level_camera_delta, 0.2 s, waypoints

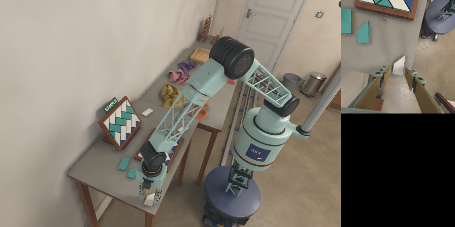R -3 1033 557, 0 100 0, 95 0 -31, 52. Base. Camera 1084, 6 65 76, 100 -10 0

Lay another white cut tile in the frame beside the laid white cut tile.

R500521501500500500500 B500500500
